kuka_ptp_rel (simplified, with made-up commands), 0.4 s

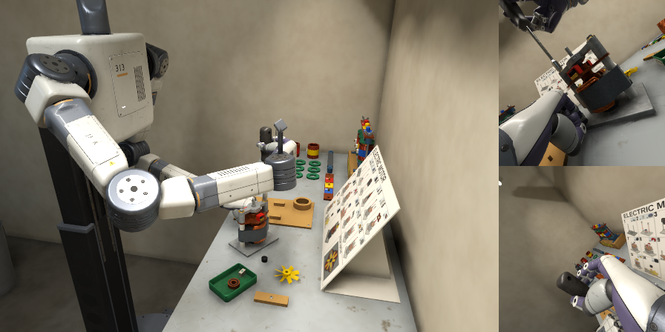R joints 51 24 -61 76 136 -58 4, 496 65 317, -73 68 -10, 68 73 -5, 25, tips 16 24 125, 25 63 126, 5 64 126, -10 43 56, -22 41 51. L joints -21 -4 -10 95 -12 1 4, 463 90 17, 63 -11 -77, -76 13 -64, 0, tips 21 -44 80, 17 -49 125, 6 -44 74, -10 -41 66, -22 -39 60. Torso joints 905. Base. Camera 668 -846 644, -22 89 -39, 97 24 -1

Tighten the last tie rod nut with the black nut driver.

R: PTP_REL {A1 -4.47, A2 6.24, A3 -0.22, A4 12.84, A5 -5.07, A6 18.12, A7 6.72}
R: GRIP(10.0)
L: PTP_REL {A1 0.06, A2 0.00, A3 0.01, A4 -0.07, A5 0.01, A6 0.00, A7 0.01}
L: SET_index({index_x -0.5, index_y -1.0, index_z 0.5})
